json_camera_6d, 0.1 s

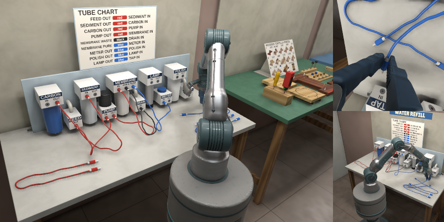R 232 -62 1639, 5 75 66, -88 35 -32, 12. Base. Camera 796, 6 -87 -49
{"arm": {"position": [0.232, -0.062, 1.639], "rotation": [0.473, 0.565, -0.675, -0.879, 0.349, -0.324], "gripper": 0.012}, "base": [0.000, 0.000, 0.000]}

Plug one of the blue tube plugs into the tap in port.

{"arm": {"position": [0.197, -0.075, 1.683], "rotation": [0.618, 0.538, -0.573, -0.780, 0.511, -0.362], "gripper": 0.008}, "base": [0.000, 0.000, 0.000]}
